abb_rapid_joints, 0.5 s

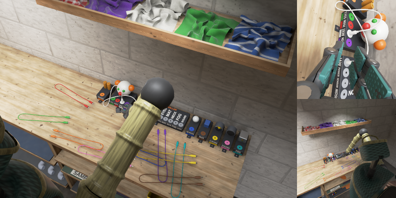R joints 124 17 18 110 -26 24 111, 826 -85 986, 63 44 -64, 77 -25 59, 23. Torso joints 746. Camera -117 -545 2249, 63 22 -75, 33 -95 0
MoveAbsJ [124.2,16.6,17.6,110.3,-26.3,24.2,111.3], vmax, fine, tool0;
g_MoveTo 22.9;
Set_torso [746.1];

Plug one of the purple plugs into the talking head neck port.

MoveAbsJ [126.8,24.0,18.4,107.1,-45.6,0.3,99.5], vmax, fine, tool0;
g_MoveTo 24.7;
